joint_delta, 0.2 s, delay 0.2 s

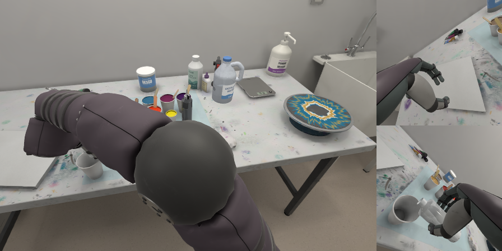R joints -73 39 -44 90 139 -51 -112, 559 75 141, 13 -21 -97, 95 -25 18, 43, tips 16 11 140, 21 69 140, 4 68 141, -13 67 136, -27 65 121. L joints 2 17 -3 81 -19 44 0, 659 391 206, 0 -1 -100, -100 -4 0, 39, tips 15 -15 139, 24 -69 140, 6 -69 140, -9 -32 71, -22 -32 62. Torso joints 373. Camera 50 -30 625, 69 -28 -66, -38 -93 0

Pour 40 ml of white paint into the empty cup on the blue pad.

R508529511454508443455485t501529494i499485495m500492497r500496499l500500500 L500500500500500500500501t500500500i500500500m500499500r500500500l500500500
